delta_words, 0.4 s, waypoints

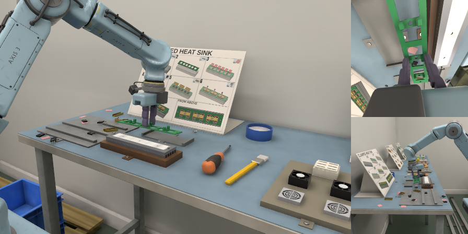R -70 276 889, -7 99 -11, -49 -13 -86, 28. Base. Camera 335, 0 28 96, 100 -2 0

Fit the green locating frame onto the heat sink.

R left 15 up 10 near 75 tipaway 6 cw 4 tipright 4 close 6 B500500500
